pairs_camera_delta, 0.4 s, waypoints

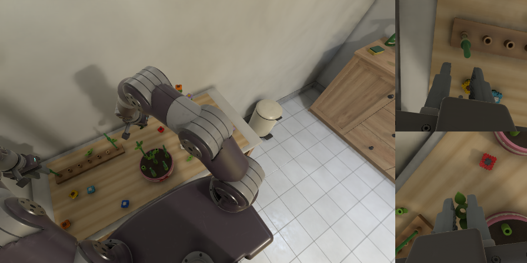R -270 -39 855, -5 19 98, 99 11 2, 18. L -662 177 749, -5 46 89, 86 -44 27, 28. Base. Camera 888, 0 -52 -85

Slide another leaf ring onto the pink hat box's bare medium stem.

R: position x=+106 y=+65 z=-103 rotation rx=-1.2 ry=+15.2 rz=+17.0 grip=-18 | L: position x=+0 y=+0 z=+0 rotation rx=+0.0 ry=-0.1 rz=+0.0 | base forward=+0 left=+0 turn_left=+0.0
